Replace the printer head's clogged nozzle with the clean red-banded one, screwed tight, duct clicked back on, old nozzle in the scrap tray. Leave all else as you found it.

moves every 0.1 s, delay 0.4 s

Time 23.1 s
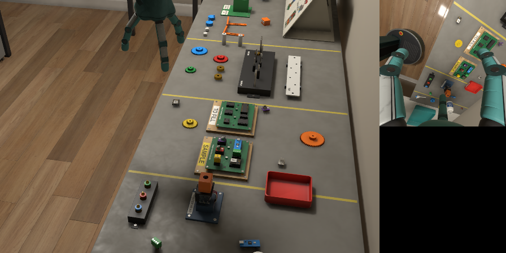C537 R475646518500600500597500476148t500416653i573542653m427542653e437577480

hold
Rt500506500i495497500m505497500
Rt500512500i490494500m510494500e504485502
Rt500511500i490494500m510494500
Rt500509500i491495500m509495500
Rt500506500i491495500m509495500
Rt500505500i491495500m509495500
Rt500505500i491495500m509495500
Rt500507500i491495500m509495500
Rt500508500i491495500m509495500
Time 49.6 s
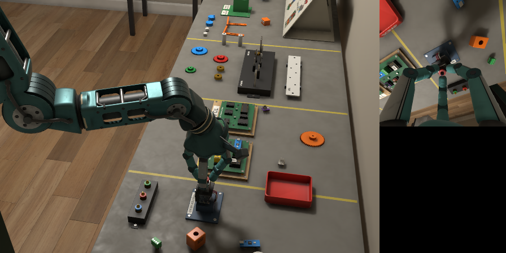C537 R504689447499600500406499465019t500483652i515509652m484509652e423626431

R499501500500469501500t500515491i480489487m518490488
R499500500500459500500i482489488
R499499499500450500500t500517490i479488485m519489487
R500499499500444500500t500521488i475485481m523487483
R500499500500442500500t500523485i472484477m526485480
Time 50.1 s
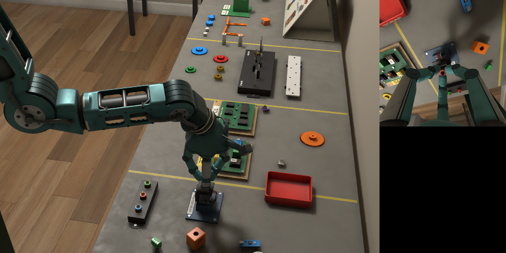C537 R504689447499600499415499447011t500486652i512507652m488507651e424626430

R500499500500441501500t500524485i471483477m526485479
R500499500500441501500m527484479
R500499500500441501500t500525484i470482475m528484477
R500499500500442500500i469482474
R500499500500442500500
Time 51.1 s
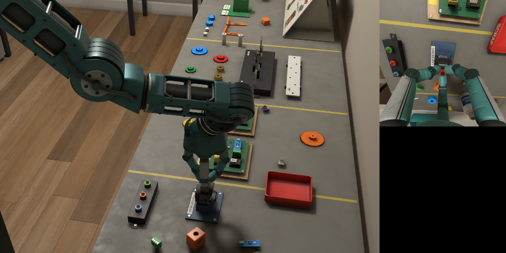C537 R504689447501600499587498450009t500487651i511507651m489506650e456610432

R499499500500442500500
R499499500499442500500t500525483i469481473m529483476
R499499500499442500500
R499499500500441500500
R499498500500441499500t500526483i469481473
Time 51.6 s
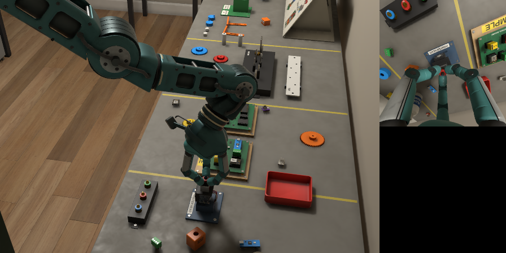C537 R504689447501600501585499553009t500487651i511506651m489506650e461604441

R499498500500442499500i468480472m530482475
R499499500501442499500i468480472
R499499500501441499500i468480472
R499498500501441499500i469480472m530482475
R499498500500443499500i469480472m529482475
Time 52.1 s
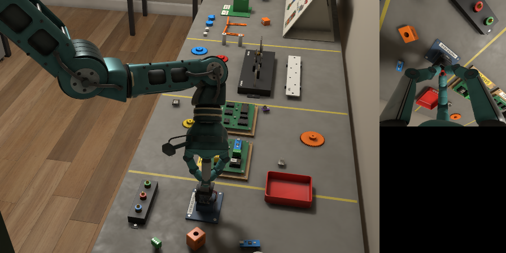C537 R504689447499600501493499600009t500487651i511506651m489506650e445616443

R499498500501445499500i469480473
R499498500501452499500i469480473
R499498500501462499500i469480473m529483476
R500498500501478499500i469480473
R500498500502492499500i469480473
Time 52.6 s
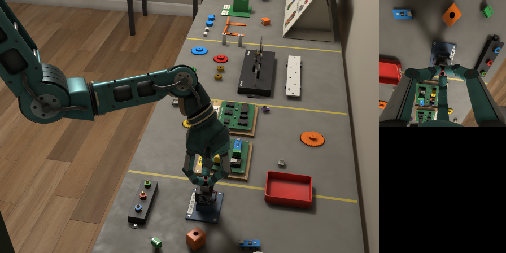C537 R504689447498600499409498542009t500487651i511506651m489506650e428625436

Ri469480473
Rt500522487i474483479m524485482
Rt500518489i478485483m520488486
Ri478485483m520488486
R499498500500500500500i478485483m520487486
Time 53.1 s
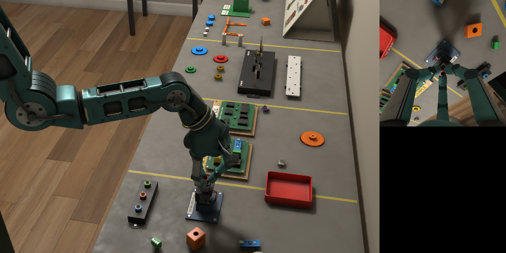C537 R504689447499600499400499497009t500487651i511506651m489506650e423626432

R499497500t500519489i477484483m521487486
Ri477484482m521487485
Rt500523486i474482478m524485481
Rt500522487i474482479m524485482
Rt500521488i476483481m522486484
Rt500512494i486490491m513492492
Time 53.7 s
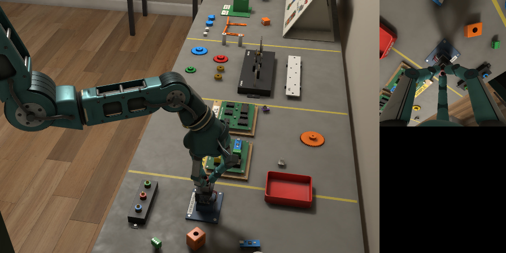C537 R504689447499600500400499497010t500486651i511506651m489506651e423626432

R499497500500501500500t500501499i498499499m501499499
R499497500500503500500t500499500i501500500m499500500
R499498500500504500500t500499500i501501500m499501500
R500498500500508500500t500499499i501501499m499501499
R500499500500517500500t500498499i502501499m498501499
R499501500500528500500t500495500i506503500m495503501
R499501500500539500500t500495501
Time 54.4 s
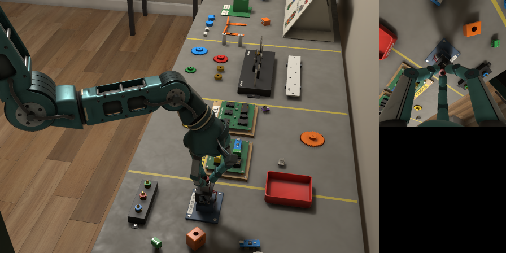C537 R504689447499600500400499500014t500484652i513507652m487507651e423626432

R500501500500548500500m496503501
R501500501500554500500i502501501
R501500501500556500500t500499500
R501500500500557500500
R501500500500557500500m499501501
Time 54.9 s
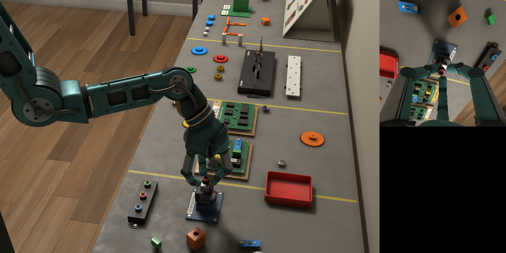C537 R504689447499600501412499547025t500479652i518510652m483510652e425626435

R501500500499557501500
R500500500500557501500
R500499500500557500500
R500499499500557500500
R500499499500557501500
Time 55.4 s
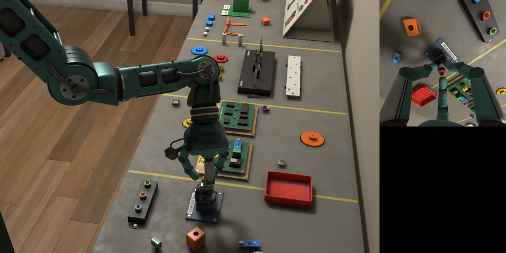C537 R504689447500600501497499600028t500478652i519511653m481511652e441619442

R500500499500557501500
R501500499500558500500
R501500499500558500500
R500499499500557500500
R500499499500557500500
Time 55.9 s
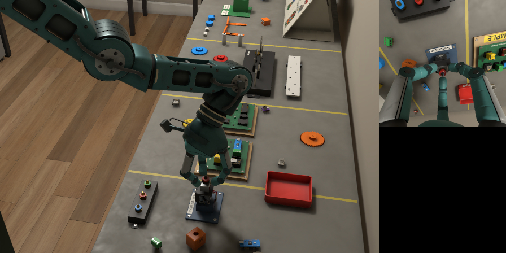C537 R504689447501600500586499552029t500478652i519511653m480511653e459606442

R499500500500557500500
R499501500500557499500
R499501500500557499500
R499500500501557500500
R499500500501557500500
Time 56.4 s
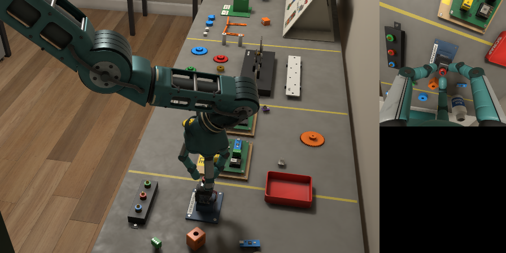C537 R504689447500600499587499450029t500478652i519511653m480511653e459607434

R499500500500557500500
R499500500500557500500
R499500500500556499500
R499500500499555499500
R500500500500551499500
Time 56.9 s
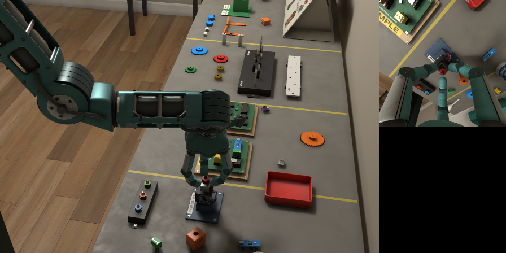C537 R504689447499600499498499400029t500478652i519511653m480511653e441620428

R500500501500543499500
R500500501500531500500
R501500501500516500500
hold
hold
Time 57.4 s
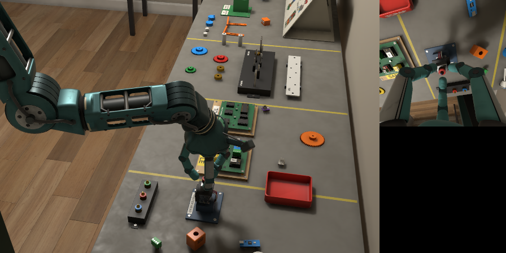C537 R504689447499600500415499447029t500478652i519511653m480511653e425626430

R499500500500500500500
hold
R499501500t500504501i496498500m504497500
R499502500500499500500t500509501i495497500m505497500
R499502500500498500500t500505500m505497500
Rt500506500i495497500m505497500
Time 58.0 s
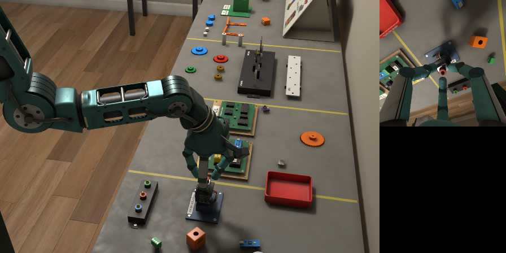C537 R504689447499600500406499466029t500478652i519511653m480511653e423626431

Rt500503499i498499499m503498499
Rt500512495i488493493m512493493
R500500500500496500500t500517491i482489488m518490488
R499500500500488500500t500517491
R499499499500477500500t500520488i479488485m520488486
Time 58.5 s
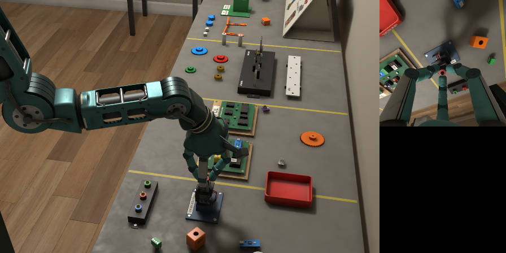C537 R504689447499600500406499465017t500484653i514508653m485508653e423626431

R499499499500466501500t500519489i479488486m519489487
R499499499500456501500t500522487i476486483m522487484
R499499499500448500500t500523486i475486481m523486482
R499499499500443500500
R499499500500441501500
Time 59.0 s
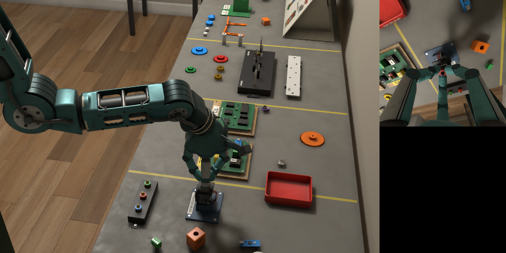C537 R504689447499600499414499449010t500486652i512507651m489506651e424626430

R499499500500441501500i475485481
R499499500501441501500
R499499500500442501500t500524485i474484480m524486481
R499498500500442501500
R499498500500442501500
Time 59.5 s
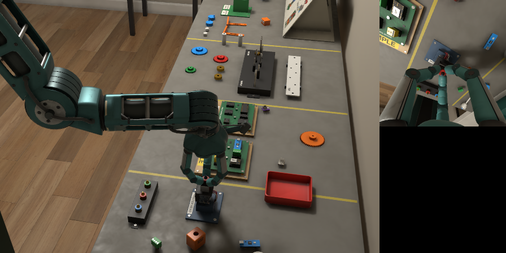C537 R504689447500600498492498400010t500487652i512507651m490506650e437621428

R499498500500442500500
R499498501500442500500
R499498501500442500500
R499498501500442500500
R499498501499442500500
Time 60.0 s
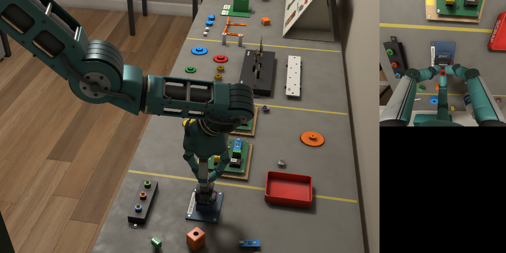C537 R504689447501600499584499446009t500487652i512507651m489506650e457609432

R498498501499442500500
R498498501500441500500
R498499501500442499500
R498498500500441499500
R498498500500441499500
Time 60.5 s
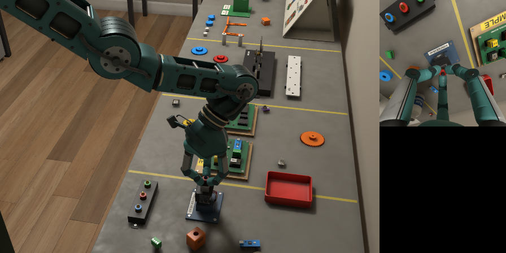C537 R504689447501600501587499549009t500487652i511507651m489506650e461604441

R498499500500442499500
R498498500501442499500
R498498500501441499500
R498498500501441499500
R498498500501443499500
